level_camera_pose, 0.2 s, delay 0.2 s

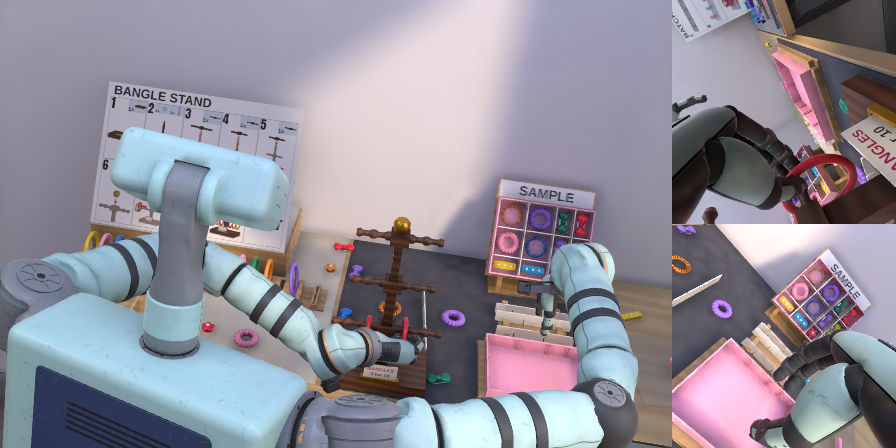R 432 868 1117, 0 100 0, 14 0 99, 38, tips 12 14 104, 18 65 106, 3 65 105. L 207 962 1146, 25 38 89, -97 3 26, 4, tips 12 -31 104, 17 -47 105, 3 -48 106. Base. Camera 1801, 5 53 84, 100 -9 0
R608717529500600500514500599038t500500500i500500500m500500500 L552741537525538589403503526004t500500500i500500500m500500500 B500500500

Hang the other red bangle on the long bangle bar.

L552740537524538589403503525000t500493498i500504499m500503499
